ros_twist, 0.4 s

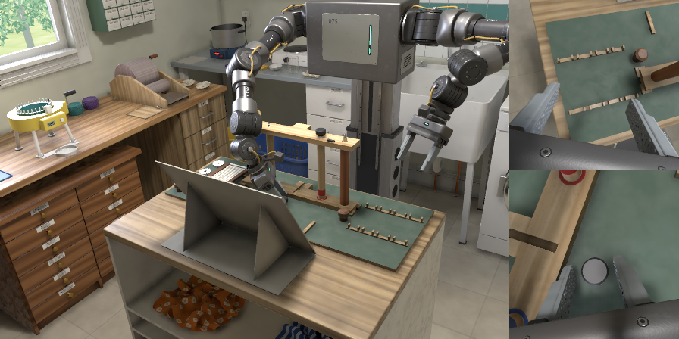R 577 -12 35, -27 45 -85, 86 51 0, 44. L 480 370 210, 48 -22 -85, -41 -91 1, 78. Base. Camera 1664 754 826, -69 -56 -46, -59 80 -8

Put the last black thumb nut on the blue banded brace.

right_twist: {linear: {x: 0.000, y: 0.001, z: -0.004}, angular: {x: 0.00, y: 0.00, z: 0.00}}
right_gripper: {position: 0.044}
left_twist: {linear: {x: 0.000, y: 0.000, z: 0.000}, angular: {x: 0.00, y: 0.00, z: 0.00}}
left_gripper: {position: 0.078}
cmd_vel: {linear: {x: 0.000, y: 0.000}, angular: {z: 0.000}}
